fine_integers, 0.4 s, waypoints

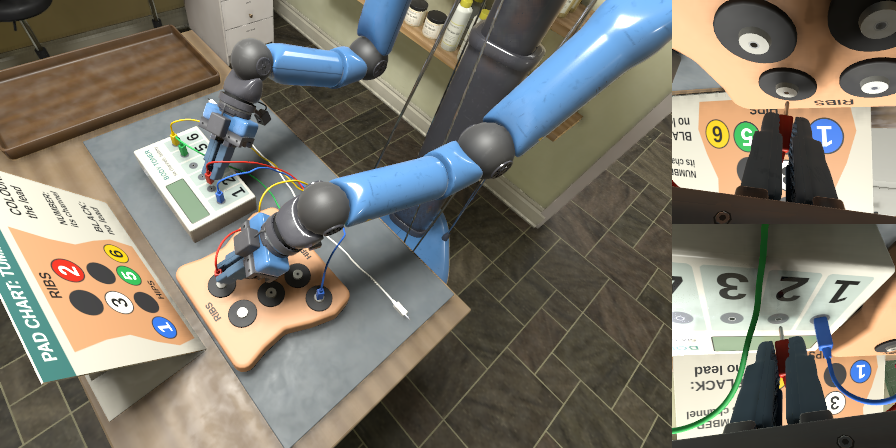R 581 -264 104, 65 12 -75, -19 98 -1, 11. L 709 -77 102, 55 -41 -72, 60 80 0, 11. Base. Camera 834 178 686, -48 -26 -84, -64 76 12
58125,-26350,10360,-2314,24085,796,1053,70858,-7719,10234,7645,22784,-3033,1053,0,0,0

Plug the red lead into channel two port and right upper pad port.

58261,-26489,10093,-2321,24094,787,0,70833,-7901,9957,7656,22783,-3029,0,-1,0,-1
